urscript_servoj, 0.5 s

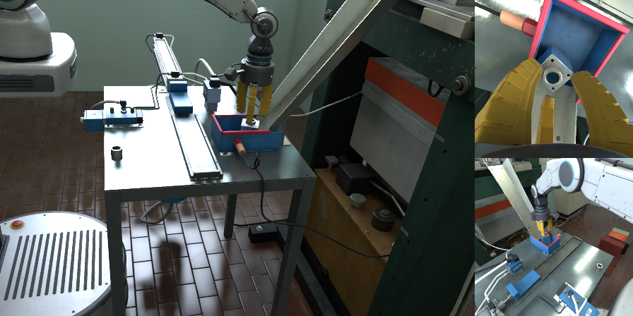R joints 13 74 46 61 -50, 625 -131 96, -1 0 -100, -60 80 1, 45. Torso joints 509. Camera 267 -1125 564, 27 82 -50, 96 -26 10
servoj([0.2283, 1.2834, 0.7951, 1.0705, -0.8722])
rq_move(140)
set_torso([0.509])

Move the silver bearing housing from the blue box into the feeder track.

servoj([0.2304, 1.3256, 0.7663, 1.0518, -0.8776])
rq_move(143)
